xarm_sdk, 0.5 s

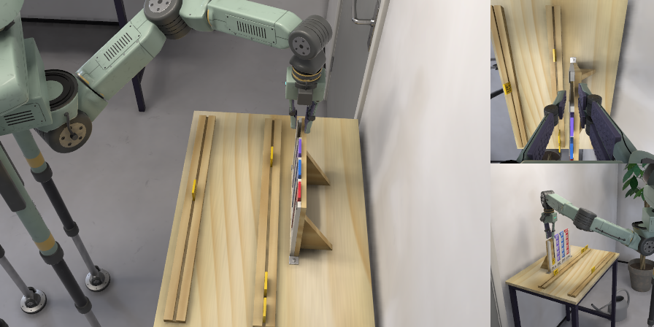R 766 -168 245, 0 0 -100, 92 -39 0, 20. Base. Camera 368 -939 1156, 20 59 -78, 95 -32 0
arm.set_servo_cartesian([766.3, -167.8, 244.8, 179.8, 0.1, 67.2])
arm.set_gripper_position(142)
base.move(0.0, 0.0, 0.0)

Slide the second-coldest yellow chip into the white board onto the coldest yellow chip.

arm.set_servo_cartesian([727.5, -126.4, 231.6, 180.0, 0.1, 67.2])
base.move(0.2, 0.2, 0.0)
